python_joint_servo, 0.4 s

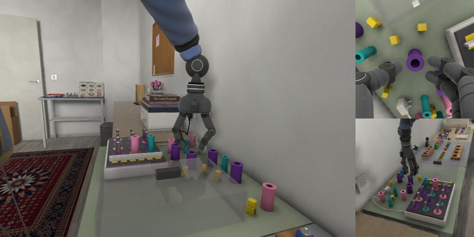R joints 124 26 -127 96 -67 28 6, 816 -165 93, -1 0 -100, -86 50 0, 40, tips 0 -32 176, 15 31 178, -15 30 178. Torso joints 503. Base. Camera 556 -750 301, 32 93 -18, 95 -32 4
arm.servo_j([2.162, 0.455, -2.213, 1.681, -1.167, 0.482, 0.110])
arm.gripper.move(0.040)
arm.move_thumb(0.000, -0.032, 0.176)
arm.move_index(0.015, 0.031, 0.178)
arm.move_middle(-0.015, 0.030, 0.178)
torso.move(0.503)
base.move(0.000, 0.000, 0.000)

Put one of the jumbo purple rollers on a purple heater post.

arm.servo_j([2.155, 0.456, -2.212, 1.682, -1.163, 0.472, 0.115])
arm.move_thumb(0.000, -0.031, 0.176)
arm.move_middle(-0.015, 0.031, 0.178)
